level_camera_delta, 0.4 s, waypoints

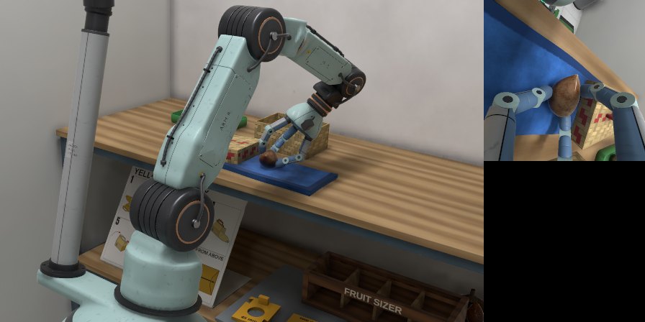R 93 496 1406, -64 76 -10, -64 -46 62, 44, tips 0 -27 146, 27 16 146, -27 17 146. Base. Camera 536, 1 34 94, 100 -4 0

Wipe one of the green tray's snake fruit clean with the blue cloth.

R499500489523507477485t500510497i488493496m511491496 B500500500
